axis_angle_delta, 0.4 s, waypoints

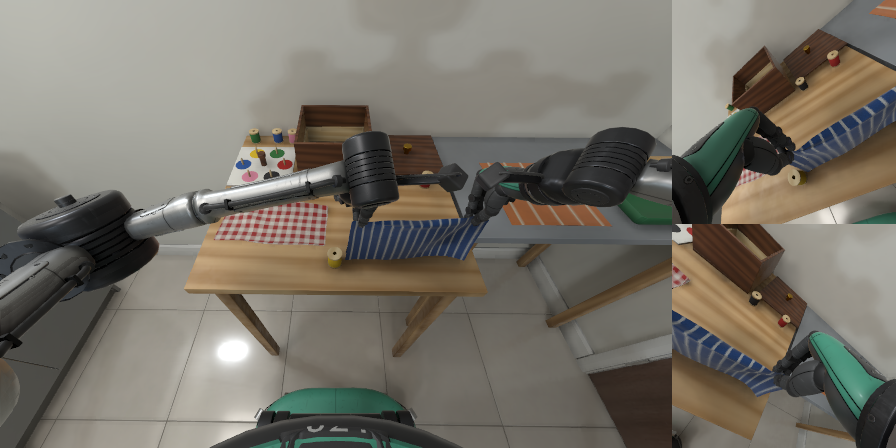R 440 -265 136, -1 0 -100, 100 2 -1, 0, tips 15 37 125, 24 49 125, 5 48 125, -11 43 56, -22 42 51. L 437 -50 136, 0 0 -100, -100 -1 0, 0, tips 15 -36 124, 24 -47 125, 5 -48 126, -10 -43 56, -22 -41 51. Base. Head 0 45. Camera 128 0 501, 62 0 -78, 0 -100 0

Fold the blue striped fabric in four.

right position: 6.0 0.1 -4.4; rotation: -0.04 1.00 -0.01 9.2; thumb: 0.1 1.5 -0.4; index: -0.2 -0.5 -0.2; middle: 0.0 -0.5 -0.3; ring: 0.0 0.0 0.0; little: 0.1 0.0 0.1
left position: 6.0 0.2 -4.4; rotation: 0.01 1.00 0.01 9.2; thumb: 0.2 -1.2 -0.4; index: -0.2 0.6 -0.2; middle: 0.0 0.6 -0.3; ring: -0.1 0.0 0.0; little: 0.0 0.0 0.0
base: 0.0 0.0 -0.1
head: -0.4 -1.0
